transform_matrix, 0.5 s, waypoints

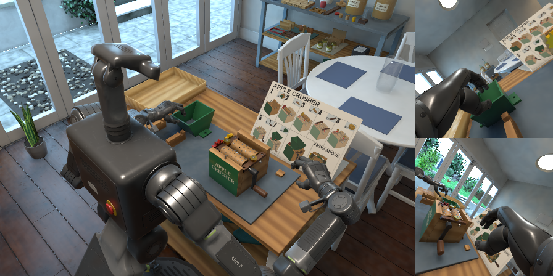R 445 -293 231, 27 62 -74, 41 62 67, 36, tips 15 21 124, 24 73 125, 7 72 125, -10 40 66, -21 39 59. L 445 317 140, 66 -7 -75, -74 8 -67, 24, tips 15 -27 124, 23 -66 125, 6 -66 125, -10 -40 66, -21 -39 60. Base. Camera -295 -637 1035, 53 55 -65, 72 -69 0
right matrix: -0.871 0.413 0.266 0.445 0.484 0.622 0.616 -0.293 0.089 0.665 -0.741 0.231; gripper: 0.036; thumb: 0.015 0.021 0.124; index: 0.024 0.073 0.125; middle: 0.007 0.072 0.125; ring: -0.010 0.040 0.066; little: -0.021 0.039 0.059
left matrix: -0.107 -0.741 0.662 0.445 -0.994 0.077 -0.074 0.317 0.004 -0.667 -0.745 0.140; gripper: 0.024; thumb: 0.015 -0.027 0.124; index: 0.023 -0.066 0.125; middle: 0.006 -0.066 0.125; ring: -0.010 -0.040 0.066; little: -0.021 -0.039 0.060
base: 0.000 0.000 0.000

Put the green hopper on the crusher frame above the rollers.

right matrix: -0.873 0.373 0.314 0.444 0.487 0.667 0.564 -0.303 0.001 0.646 -0.764 0.239; thumb: 0.016 0.022 0.124; index: 0.024 0.072 0.125; little: -0.021 0.040 0.059
left matrix: 0.035 -0.743 0.668 0.446 -0.999 -0.026 0.023 0.342 0.000 -0.668 -0.744 0.131; gripper: 0.025; index: 0.023 -0.067 0.125; ring: -0.010 -0.040 0.065
